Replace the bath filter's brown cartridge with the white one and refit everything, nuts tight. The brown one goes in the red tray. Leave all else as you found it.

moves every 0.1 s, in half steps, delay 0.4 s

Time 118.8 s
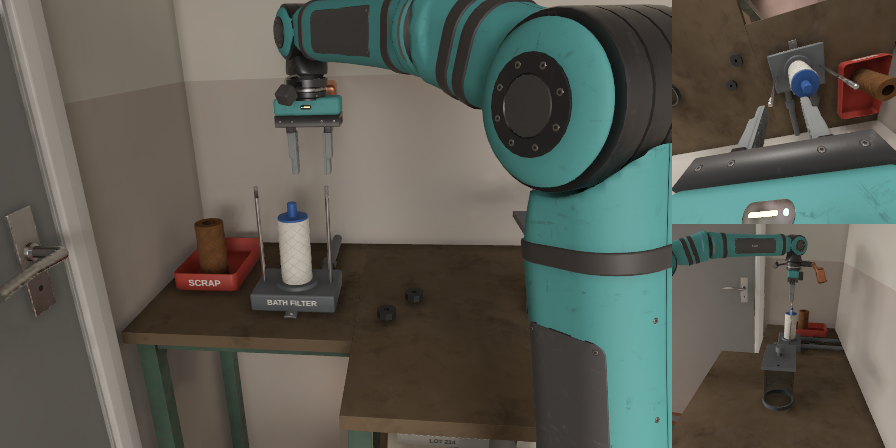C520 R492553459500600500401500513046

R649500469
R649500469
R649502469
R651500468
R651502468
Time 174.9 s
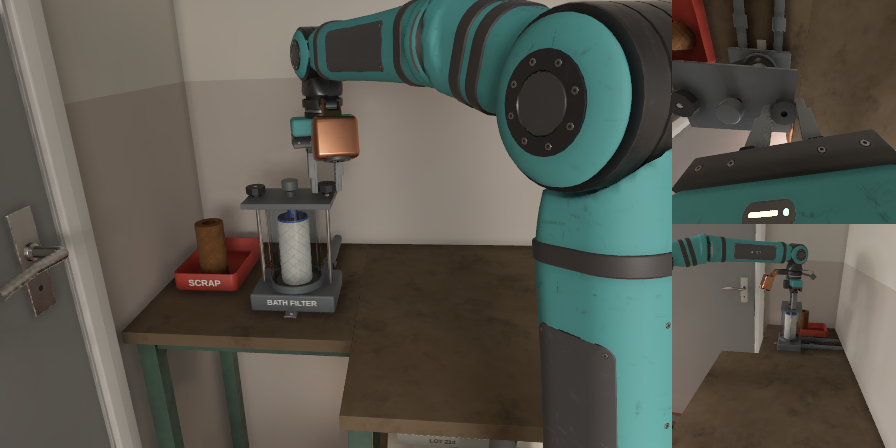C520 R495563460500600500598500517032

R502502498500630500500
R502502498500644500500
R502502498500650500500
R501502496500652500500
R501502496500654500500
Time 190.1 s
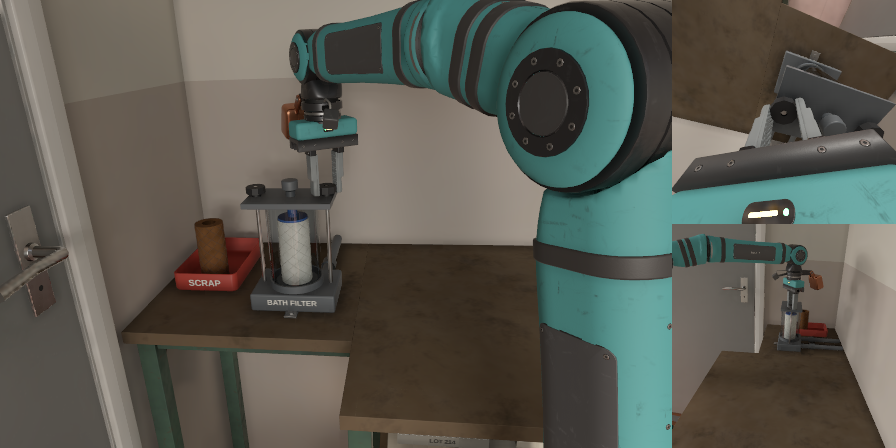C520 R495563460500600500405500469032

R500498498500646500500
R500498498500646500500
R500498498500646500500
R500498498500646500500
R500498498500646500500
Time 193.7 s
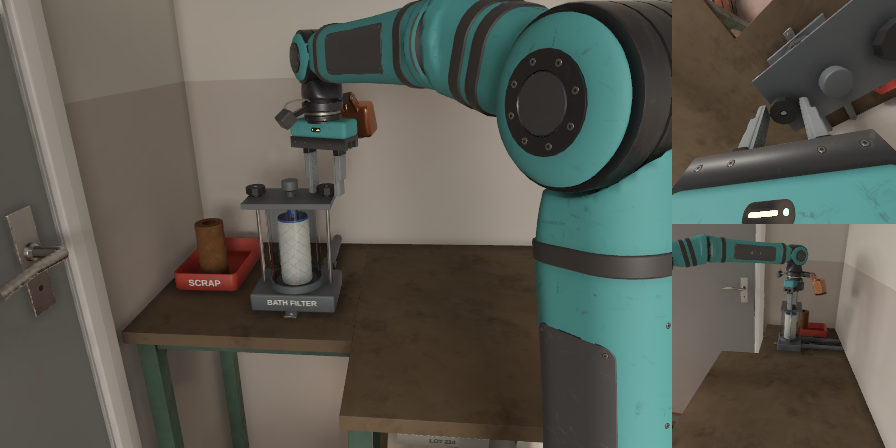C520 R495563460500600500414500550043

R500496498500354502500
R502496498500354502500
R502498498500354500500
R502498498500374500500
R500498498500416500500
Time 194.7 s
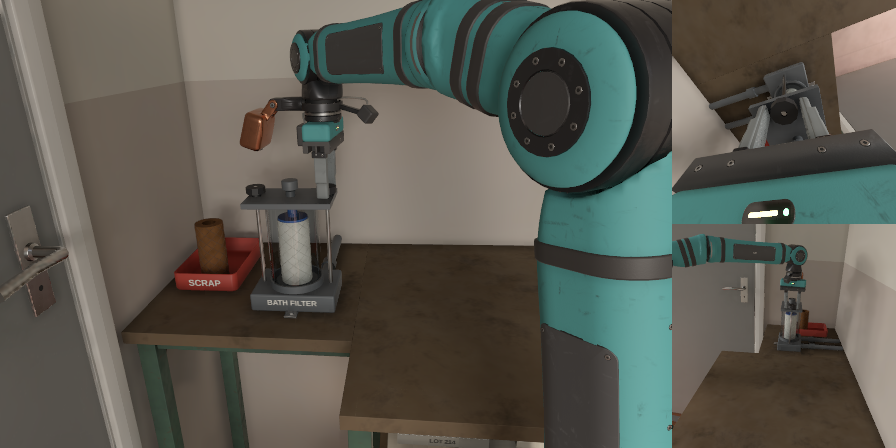C520 R495563460500600500480500402043

R500496498500500500490
R500496498500520500490
R500498498500562500490
R502498498500604500500
R502498498500630500500
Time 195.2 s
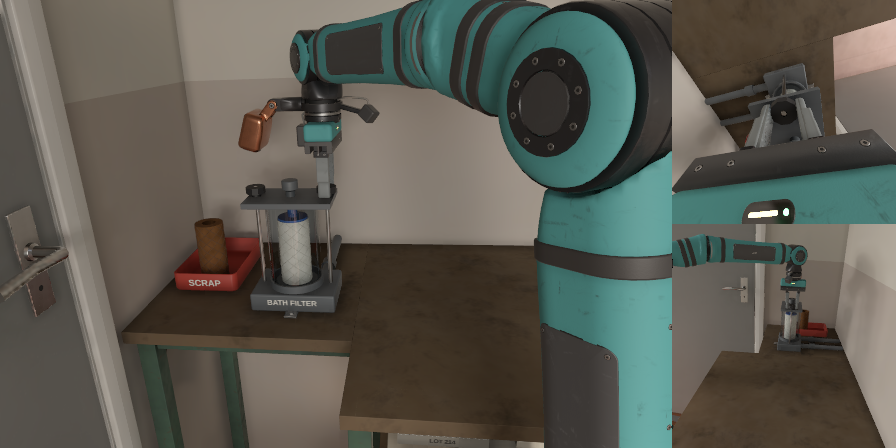C520 R495563460500600500484500401032

R502498498500642500500
R500498498500644500500
R500498498500646500500
R500498498500646500500
R500498498500646500500
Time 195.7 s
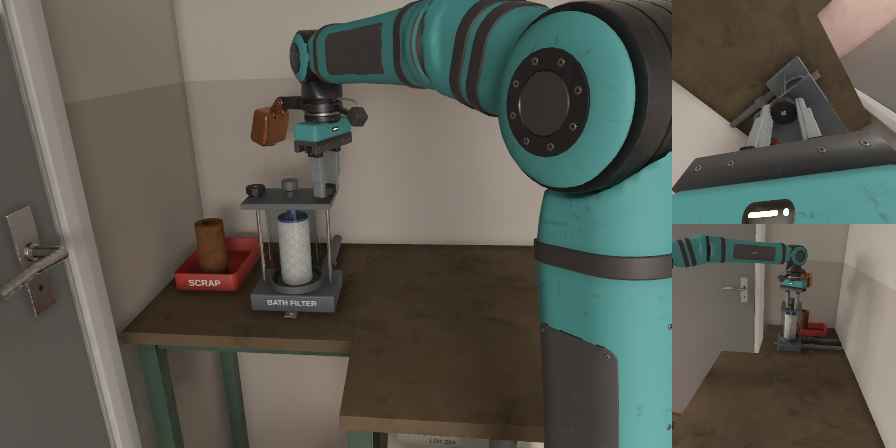C520 R495563460500600500437500422032

R500498498500646500500
R500498498500648500500
R500498498500648500500
R500498498500648500500
R502498498500646500500
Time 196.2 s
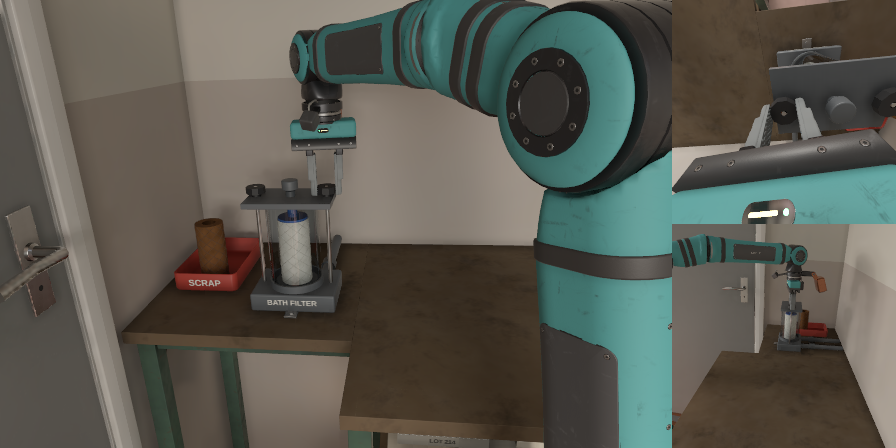C520 R495564460500600500400500509032

R502498498500646500500
R502498498500646500500
R500498498500648500500
R500498498500648500500
R500498498500640500500
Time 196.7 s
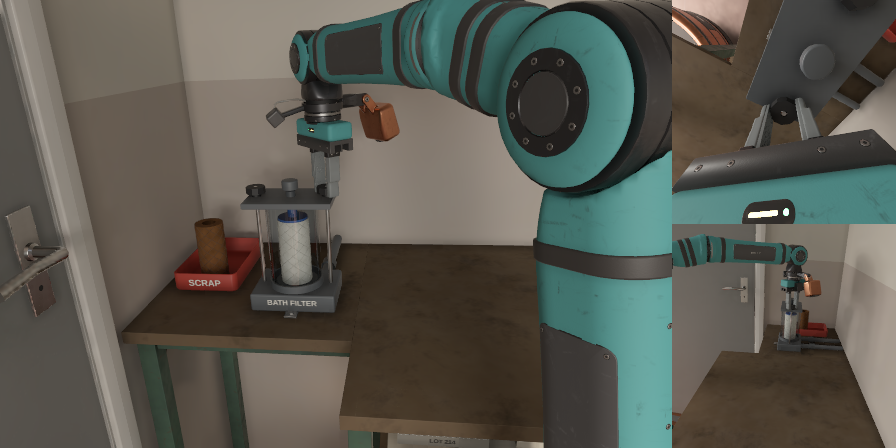C520 R495564460500600500453500588032

R500498498500624500500
R500498498500602500500
R502498498500576500500
R502498498500552500500
R502498498500530500500
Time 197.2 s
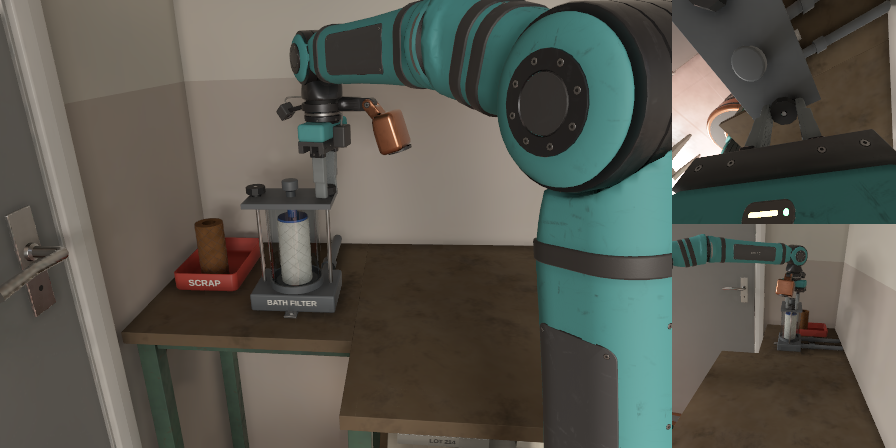C520 R495564460500600500546500589032

hold
hold
R500496498500506500500
hold
hold
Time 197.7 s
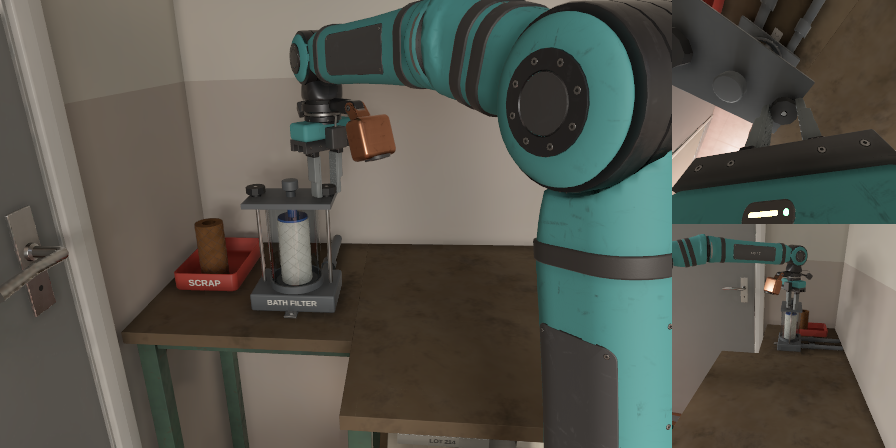C520 R495564460500600500578500562032

hold
R500496498500504500514
hold
hold
R502498498
hold
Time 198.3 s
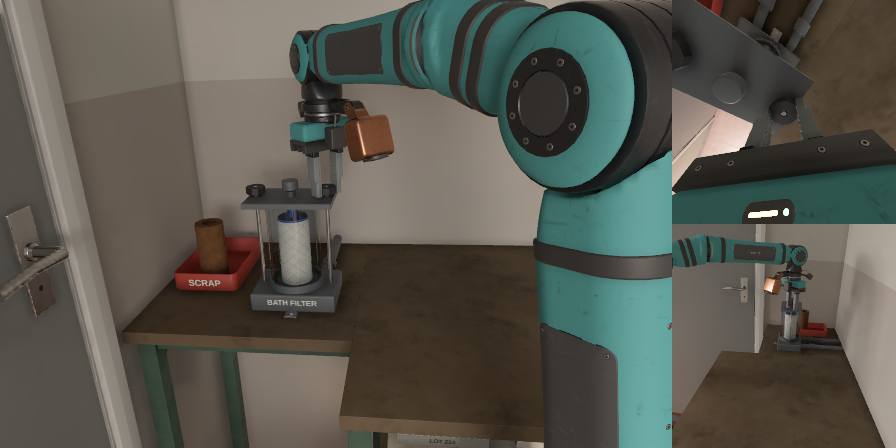C520 R495564460500600500579500561032

hold
R500486498
R500470498
R499438496500498500500
R503412492500494500524
R511404474500478500500
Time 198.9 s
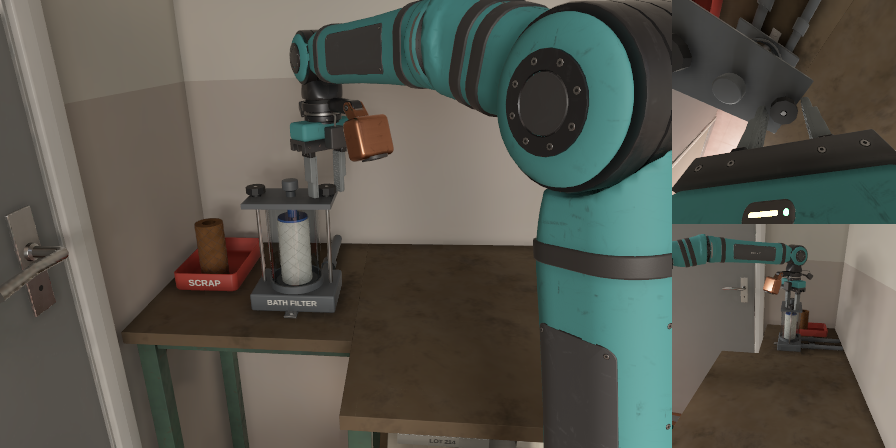C520 R496563460500600500580500560046

R520410453500458502500
R529426430500436502500
R535442415502424500500
R532460423502432500500
R525474440500448500500
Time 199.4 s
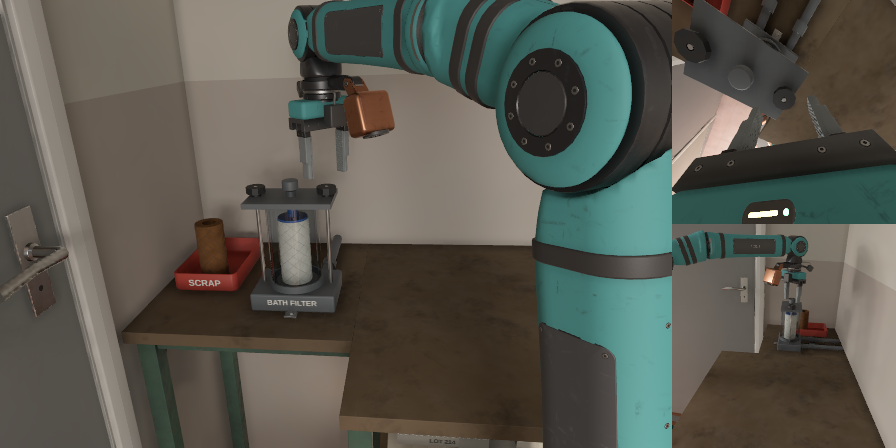C520 R496553459500600500578500562070

R513486464500468500500
hold
R503496492
hold
hold
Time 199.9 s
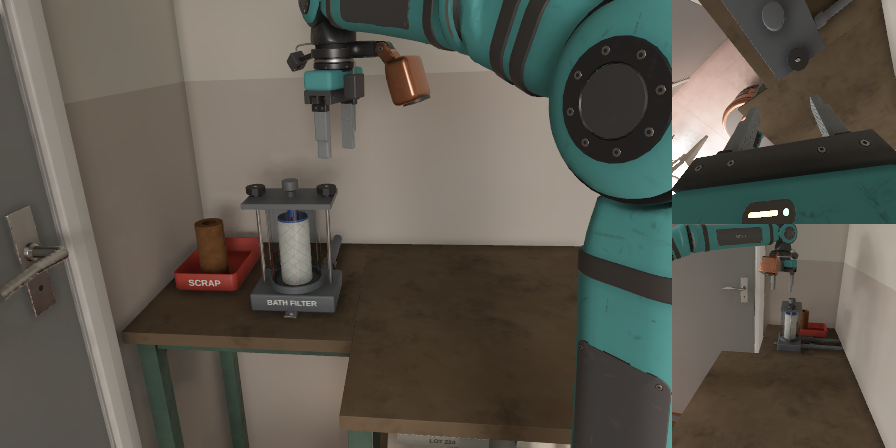C520 R501542446500600500546500589070

hold
hold
hold
hold
hold
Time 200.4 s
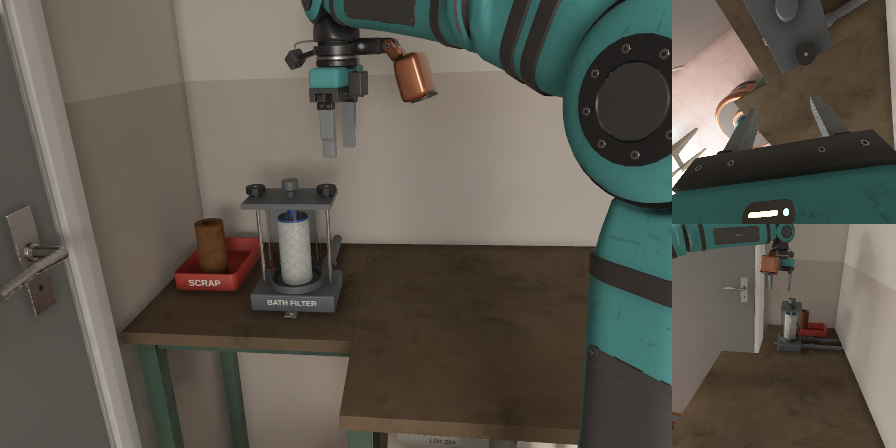C520 R502541444500600500539500592070

hold
hold
hold
hold
hold
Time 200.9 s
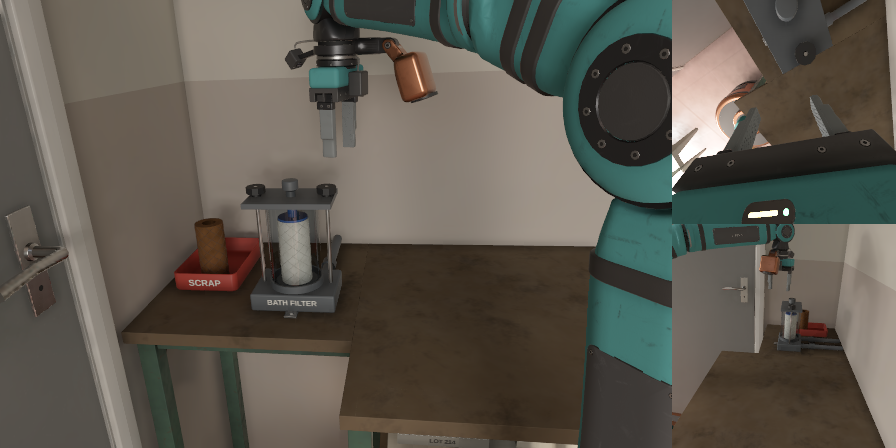C520 R502541444500600500539500592070

done
